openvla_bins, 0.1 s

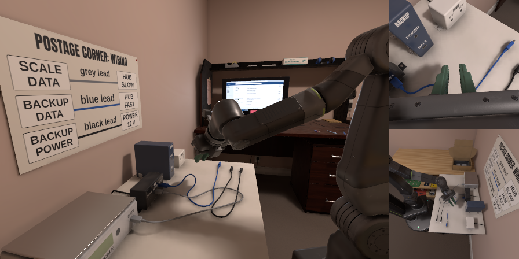R 21 103 684, -32 63 71, 86 -11 49, 18. Camera 334, -2 -98 -21

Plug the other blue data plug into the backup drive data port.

132 127 135 128 143 131 42
